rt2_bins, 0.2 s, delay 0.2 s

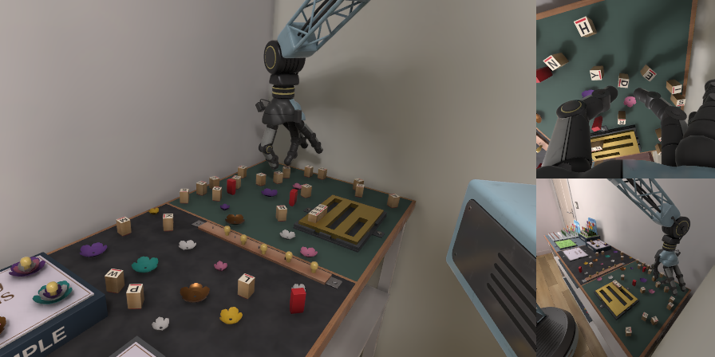R 848 405 72, 3 -5 -100, 72 -69 5, 26, tips 0 -26 176, 30 124 157, 0 24 178, -30 124 157. Base. Camera -102 374 394, 93 6 -37, 9 -99 6

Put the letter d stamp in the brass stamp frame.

0 128 129 116 128 128 128 206 128 128 128 128 128 128 128 128 128 128 128 128 128 128 128
